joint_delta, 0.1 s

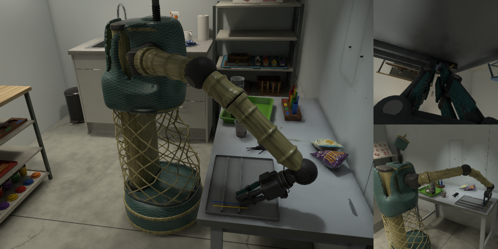R joints 103 36 18 56 -52 -103 -18, 698 -641 45, -80 -19 -58, 23 -97 0, 11. Torso joints 592. Base. Camera 874 -1502 778, -37 82 -45, 92 39 -4

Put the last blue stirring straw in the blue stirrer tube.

R499500500498500499498496 B500500500
